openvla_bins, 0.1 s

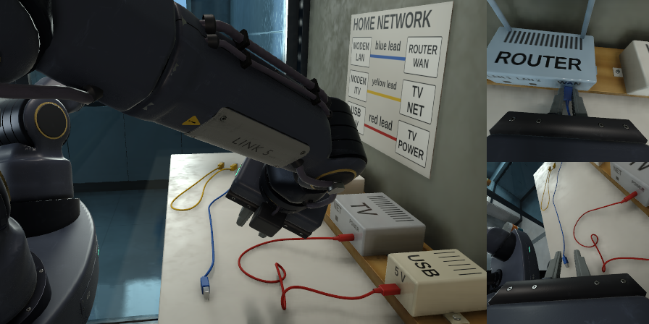R 16 85 587, -26 46 85, 88 47 2, 24. L 98 -19 1230, 66 68 31, 15 28 -95, 15. Base. Camera 372, 0 -96 -28

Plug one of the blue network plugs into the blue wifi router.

120 131 125 125 124 115 56 129 128 128 128 128 128 74 128 128 128
